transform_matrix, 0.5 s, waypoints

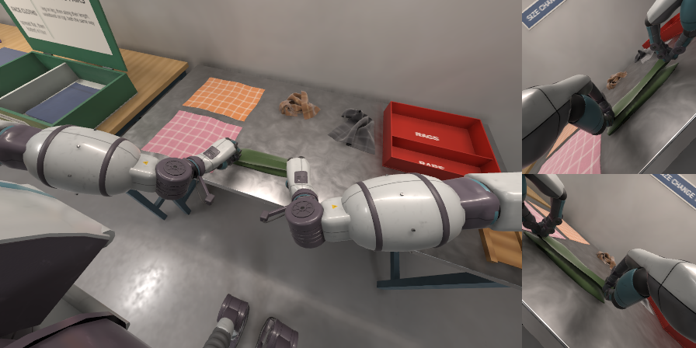R 555 61 45, 50 6 -87, 81 32 49, 0, tips 22 57 150, 31 68 154, 6 69 154. L 532 289 43, 49 2 -87, -85 22 -48, 0, tips 21 -57 150, 29 -68 154, 5 -67 153. Base. Head 24 57. Camera 197 28 584, 49 22 -84, 41 -91 0
right matrix: -0.307 0.812 0.497 0.555 0.945 0.321 0.059 0.061 -0.112 0.487 -0.866 0.045; gripper: 0.000; thumb: 0.022 0.057 0.150; index: 0.031 0.068 0.154; middle: 0.006 0.069 0.154
left matrix: -0.179 -0.851 0.493 0.532 -0.976 0.218 0.023 0.289 -0.128 -0.477 -0.870 0.043; gripper: 0.000; thumb: 0.021 -0.057 0.150; index: 0.029 -0.068 0.154; middle: 0.005 -0.067 0.153
base: 0.000 0.000 0.000
head: 0.421 1.001

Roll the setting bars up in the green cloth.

right matrix: -0.299 0.777 0.554 0.546 0.946 0.319 0.064 0.060 -0.127 0.543 -0.830 0.038; thumb: 0.025 0.079 0.140; index: 0.029 0.050 0.146; middle: 0.006 0.060 0.149
left matrix: -0.167 -0.819 0.550 0.524 -0.975 0.220 0.032 0.289 -0.147 -0.531 -0.835 0.035; thumb: 0.025 -0.079 0.140; index: 0.029 -0.050 0.146; middle: 0.007 -0.060 0.150
head: 0.420 1.001
